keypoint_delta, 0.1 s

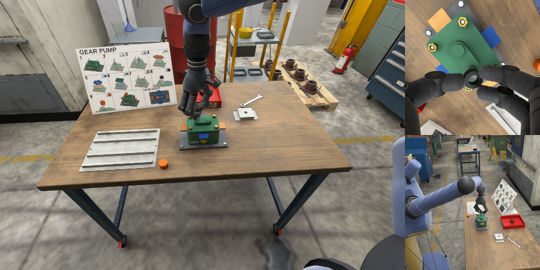R -19 439 565, -1 100 0, -59 -1 -80, 16, tips 0 -21 159, 15 18 161, -15 17 160. Base. Head -12 45. Camera 586, 0 71 71, 100 0 0

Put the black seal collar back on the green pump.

R499502501490499488508499512t500502499i500496498m500498499 B500500500
